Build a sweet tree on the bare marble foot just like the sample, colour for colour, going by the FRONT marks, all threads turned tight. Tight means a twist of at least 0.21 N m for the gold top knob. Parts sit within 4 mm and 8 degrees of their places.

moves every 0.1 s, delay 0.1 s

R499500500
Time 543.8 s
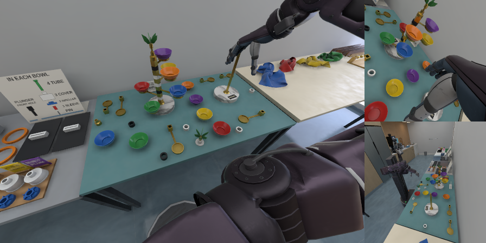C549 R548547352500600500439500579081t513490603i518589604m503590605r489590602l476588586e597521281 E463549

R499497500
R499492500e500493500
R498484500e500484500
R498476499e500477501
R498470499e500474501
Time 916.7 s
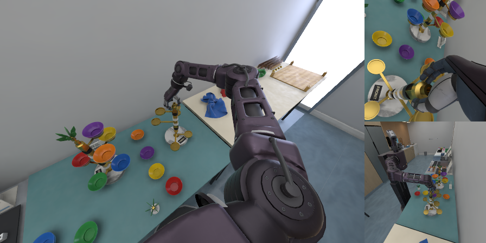C549 R489612375521598507407522470033t513516605i520561605m505562605r492534556l482533550e545552335 E464549

Rt500503500i500499500m500499500
Rt500508498i499498499m500499499r500500498l500500499
Rt501514497i499495499m500496498l500500498
Rt501515497i499494499m500495499r500500497
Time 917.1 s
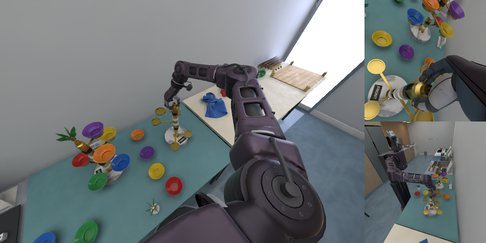C549 R489612375521598507407522470029t513517605i520558605m505559605r492534555l482533550e545552335 E464549

Rm500495499l501500498
Rr500500498l501501498
R499499498500502500500r500500498
R498499498500511500500r500500498l500500498
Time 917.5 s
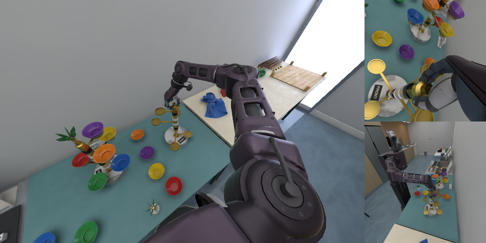C549 R489612375521598507407522470026t513519604i520557605m505558604r492534552l483533547e545552335 E464549

R498499499500524500500r500500498l500500498
R499499500500541499500e516491496
R499499501500554499500r500500498l500501498
R499499501500562500500
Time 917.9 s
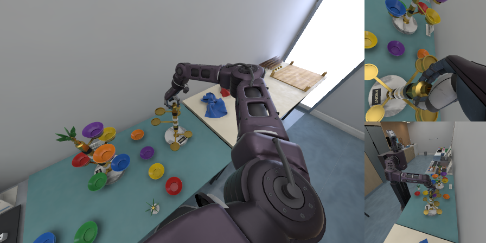C549 R489613375523597499403523504026t512519604i520556605m505558604r492534550l482533545e548551334 E464549

R499499501501563500500e510484496
R500499500500564500500r500501499l500501499
R500500500500564500500
R501500500500565500500e489490502
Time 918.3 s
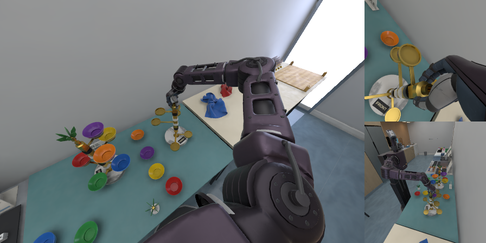C549 R489613375515597483435523573026t512519604i520557605m505559605r492534548l482535543e552545333 E464549

R501500500501563500500
R501499500500553500500t504512497m500494499r500501499
R501499499500541500500
R501499499500524499500
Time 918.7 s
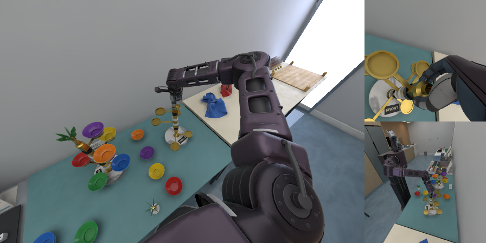C549 R489612376499598478501522598026t512520604i520557605m505559605r492535547l482535543e548542334 E464549

hold
hold
hold
hold
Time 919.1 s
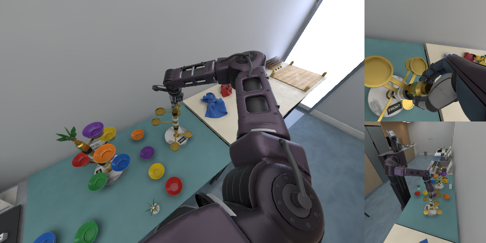C549 R489613376497598479516522596026t513520604i520557605m505558605r492535547l482535543e545542334 E464549

hold
R499500498
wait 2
Rt501509498i500496499m500496498
Rt500503500i500499500m500498500
R499499498t500499500i500501500m500501500
Rt500497500i500503500m500503500
Rt500495500i500505500m500505500
Rt500494500i500507500m500506500r500500503l500499503
Rt500496500i500505500r500499503
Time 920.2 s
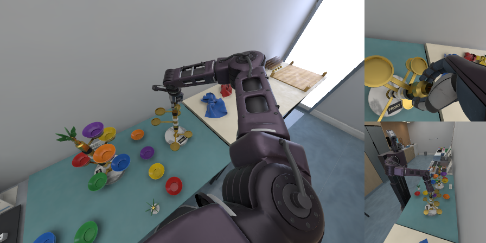C549 R489612376497598478515522596032t513517604i520561605m505562605r492535547l482535543e545542334 E464549

Rm500502500r500499506l500498505
Rr500500504l500499503
Rl500500502
R500499498500498500500r500499503l501500502
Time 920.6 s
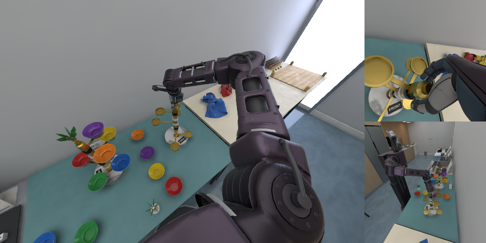C549 R489613376497598478516522596040t513513604i520565605m505566605r492535553l482533548e545542334 E464549

R499499498500489500500e504498499
R499499498500476500500r500500501l500500501
R498500498500459500500l500500501
R499500498500446500500r499500500
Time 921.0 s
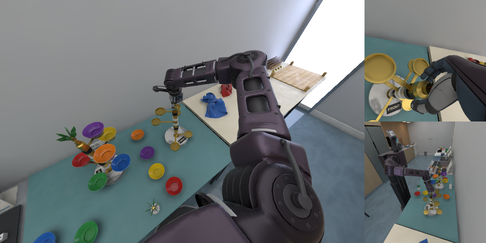C549 R489613376500598478503522597041t513513604i520565605m505566605r492534555l482533549e547542334 E464549

R499500498500439501500e515506497
R498499497500436501500
R498498497500437501500
R498499497500436500500
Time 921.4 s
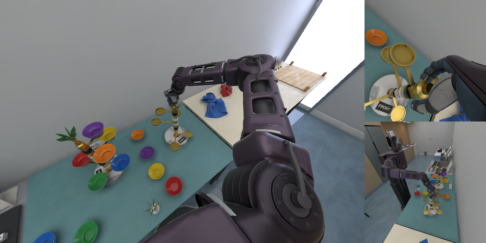C549 R489613375515597483437523574041t513513604i520565605m505566605r491534555l482533550e552544333 E464549

R500499497500436500500
R500500496500438500500
R500499496500447501500
R499500497500459501500e483506505
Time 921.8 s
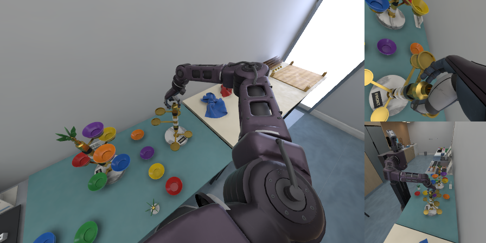C549 R489612375523597498403523506041t513513604i520565605m505566605r491534555l482533550e550550334 E464549

R499499498501476500500
R500499498
hold
R501499498500500500500
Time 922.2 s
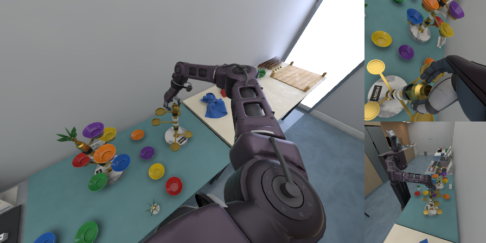C549 R489613375521598507407522470041t513513604i520565605m505566605r491534555l482533550e545552335 E464549

hold
hold
Rt500505500i500495500m500495500
hold
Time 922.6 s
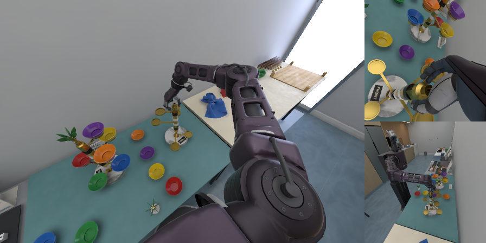C549 R489613375521598507407522470040t513513604i520565605m505566605r491534555l482533550e545552335 E464549

Rt500505500i500495500m500495500
Rt500499500i500495500m500495500
Rt500502500i500499500m500499500
Rt500507498i499499499m500499499r500500499l500500499
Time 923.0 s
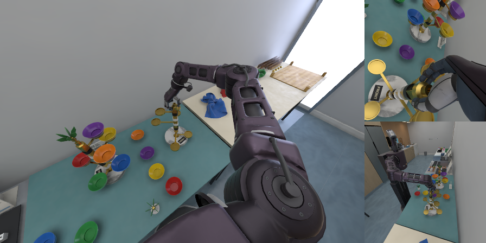C549 R489613375521598507407522470031t513516605i520558605m505559605r491534555l482533550e545552335 E464549

Rt501513497i499497499m500497498r500500497l500500498
Rt500511498m500497499l501500498
Rt500511498m500496499l501500498
Ri500497499r500500498l501501498
R498499499500506500500t500513497i500495499m500494499r500500498
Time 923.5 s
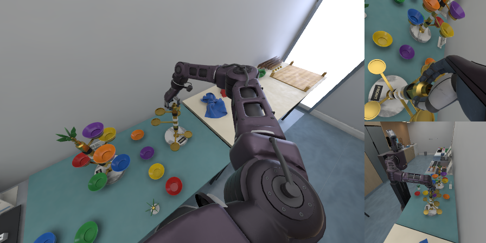C549 R489613375521598507407522470027t513519604i519558605m506559604r491534553l482533548e545552335 E464549

R498499499500517500500r500500498l500500498
R498499500500532500500r500500498l500500498
R499499501500548499500t501513497r500501498
R499499501500558499500r500501498l500501498e516484495
